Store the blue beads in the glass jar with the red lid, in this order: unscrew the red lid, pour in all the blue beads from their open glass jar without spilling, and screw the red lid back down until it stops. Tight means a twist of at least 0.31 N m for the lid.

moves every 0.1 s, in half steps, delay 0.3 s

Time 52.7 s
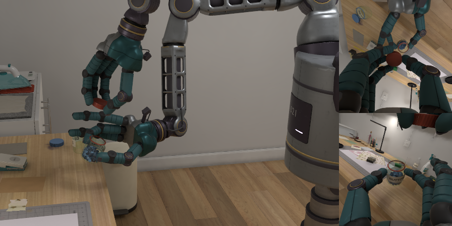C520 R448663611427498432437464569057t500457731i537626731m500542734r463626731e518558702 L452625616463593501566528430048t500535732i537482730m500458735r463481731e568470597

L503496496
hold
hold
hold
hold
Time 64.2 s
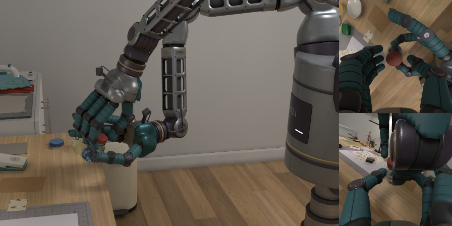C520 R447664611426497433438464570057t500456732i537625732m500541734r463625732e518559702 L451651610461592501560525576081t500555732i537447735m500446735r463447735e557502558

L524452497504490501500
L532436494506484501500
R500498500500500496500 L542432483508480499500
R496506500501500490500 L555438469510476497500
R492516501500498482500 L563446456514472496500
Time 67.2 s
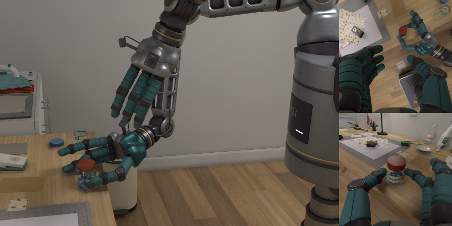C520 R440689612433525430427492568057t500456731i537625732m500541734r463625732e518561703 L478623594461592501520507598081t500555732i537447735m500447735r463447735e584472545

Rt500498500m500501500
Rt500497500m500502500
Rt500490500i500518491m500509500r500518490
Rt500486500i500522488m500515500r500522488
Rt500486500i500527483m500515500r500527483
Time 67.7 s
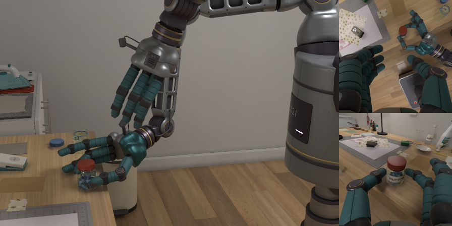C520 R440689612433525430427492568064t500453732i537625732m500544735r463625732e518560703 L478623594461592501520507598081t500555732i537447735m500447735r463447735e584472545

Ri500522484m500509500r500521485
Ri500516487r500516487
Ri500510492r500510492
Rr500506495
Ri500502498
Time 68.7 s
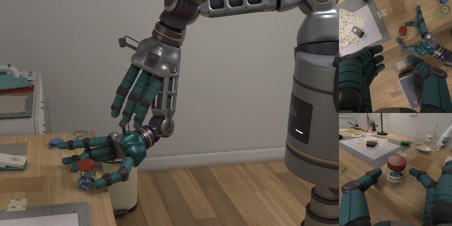C520 R440689612433525430427492568095t500437732i537659711m500560735r463664707e518560703 L478623594461592501520507598081t500555732i537447735m500447735r463447735e584472545

R544472545i500504496
R551464554498498500500i500504496
R555458556i500506495
R555448556
R550438550i500504496
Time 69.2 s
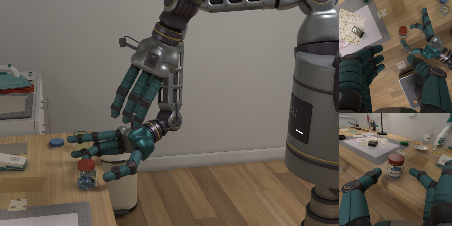C520 R450683622432526431427492568095t500437732i537660710m500560735r463664707e518553710 L478623594461592501520507598081t500555732i537447735m500447735r463447735e584472545

R544438545i500500499
R539442538i500499501
R530452529
R521466520
R511480511
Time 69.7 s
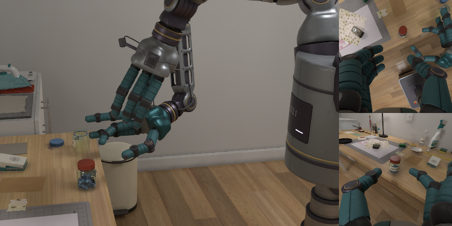C520 R463669635432526431427492568095t500437732i537664706m500560735r463664707e520537721 L478623594462592501520507598081t500555732i537447735m500447735r463447735e584472545

hold
hold
hold
hold
hold
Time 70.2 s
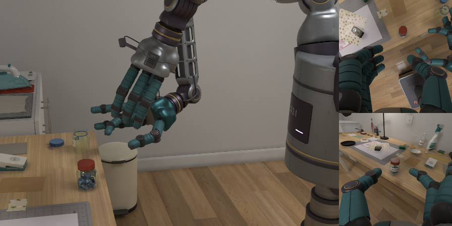C520 R466665638433525430427492568095t500437732i537664707m500560735r463664707e521533723 L478623594461592501520507598081t500555732i537447735m500447735r463447735e584472545

hold
R502496500
hold
hold
hold
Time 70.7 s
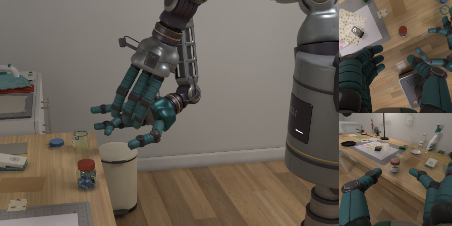C520 R466665638433525430427492567095t500437732i537664707m500560735r463664707e521534724 L478623594461592501520507598081t500555732i537447735m500447735r463447735e584472545

hold
hold
hold
hold
hold
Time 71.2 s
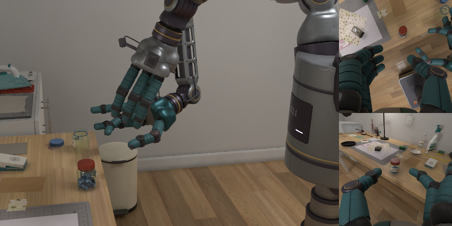C520 R466665638433525430427492567095t500437732i537664707m500560735r463664707e521534724 L478623594461592501520507598081t500555732i537447735m500447735r463447735e584472545

hold
hold
hold
hold
hold
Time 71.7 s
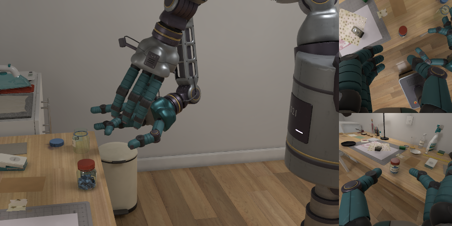C520 R466665638433525430427492567095t500437732i537664707m500560735r463664707e521534724 L478623594461592501520507598081t500555732i537447735m500447735r463447735e584472545

hold
hold
hold
hold
hold
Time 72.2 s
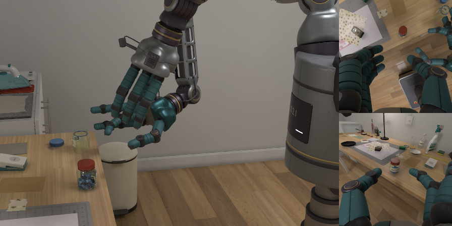C520 R466664638433525430427492567095t500437732i537664707m500560735r463664707e521534724 L478623594461592501520507598081t500555732i537447735m500447735r463447735e584472545

done
